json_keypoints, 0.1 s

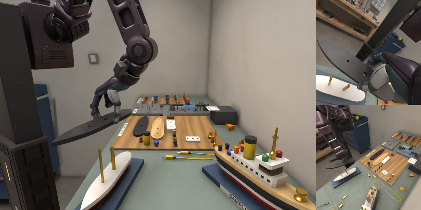R -19 -436 198, -12 0 -99, -19 98 2, 49, tips 15 8 105, 21 70 105, 5 69 105, -9 36 47, -18 35 43. Base. Camera -312 -830 357, 77 58 -26, 60 -80 -1
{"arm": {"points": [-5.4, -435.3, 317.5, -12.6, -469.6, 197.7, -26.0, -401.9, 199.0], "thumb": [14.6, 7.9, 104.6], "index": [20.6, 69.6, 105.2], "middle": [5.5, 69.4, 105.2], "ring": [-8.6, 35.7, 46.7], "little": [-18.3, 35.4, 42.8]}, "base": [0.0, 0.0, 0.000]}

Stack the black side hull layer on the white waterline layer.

{"arm": {"points": [-18.4, -433.5, 316.9, -23.4, -462.4, 197.5, -42.0, -411.4, 198.2], "thumb": [16.4, 41.1, 96.5], "index": [19.0, 52.2, 102.4], "middle": [5.0, 53.3, 101.3], "ring": [-8.8, 35.4, 46.7], "little": [-18.0, 35.4, 42.9]}, "base": [-0.2, 0.0, 0.000]}
